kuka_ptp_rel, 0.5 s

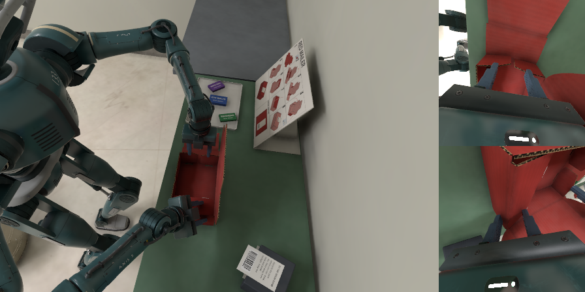R joints 78 49 -99 107 60 -32 59, 523 -104 73, 49 52 -71, -33 86 40, 43. L joints 94 30 -107 92 93 -74 -28, 486 119 77, 1 -1 -100, 100 2 1, 57. Torso joints 351. Base. Camera 549 -448 867, 1 61 -79, 99 10 8

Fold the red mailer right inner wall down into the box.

R: PTP_REL {A1 -1.31, A2 -9.00, A3 0.29, A4 2.22, A5 -16.94, A6 -25.75, A7 18.61}
R: GRIP(26.6)
L: GRIP(57.1)
